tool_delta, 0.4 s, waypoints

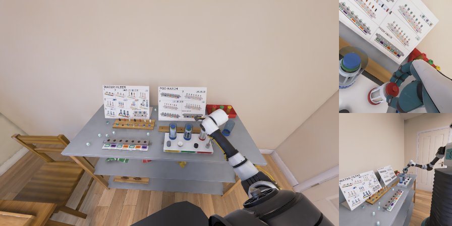R 242 579 529, 3 100 1, 6 -2 100, 26, tips 15 26 124, 24 67 125, 6 67 126, -10 43 56, -22 42 51. Base. Head -22 40. Camera 723, 0 64 76, 100 0 0

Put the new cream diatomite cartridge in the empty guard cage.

R500500500500500500498t500499500i500501500m500501500r500500500l500500500 B500500500 E500500
